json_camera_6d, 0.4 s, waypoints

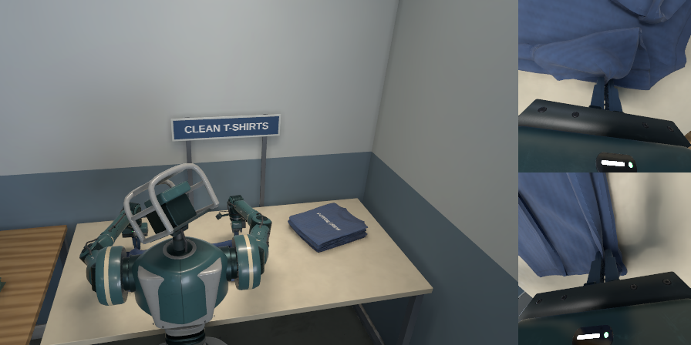R -111 342 1960, 0 97 25, -15 -24 96, 4. L -570 349 1875, -3 89 46, -99 4 -15, 4. Base. Camera 2045, 3 -89 -46
{"right": {"position": [-0.111, 0.342, 1.960], "rotation": [-0.989, 0.034, -0.144, -0.148, -0.245, 0.958], "gripper": 0.004}, "left": {"position": [-0.570, 0.349, 1.875], "rotation": [0.157, 0.460, -0.874, -0.987, 0.044, -0.154], "gripper": 0.004}, "base": [0.000, 0.000, 0.000]}

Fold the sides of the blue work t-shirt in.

{"right": {"position": [-0.110, 0.350, 1.956], "rotation": [-0.989, 0.034, -0.144, -0.148, -0.243, 0.959], "gripper": 0.002}, "left": {"position": [-0.568, 0.359, 1.872], "rotation": [0.156, 0.460, -0.874, -0.987, 0.044, -0.154], "gripper": 0.003}, "base": [0.000, 0.000, 0.000]}
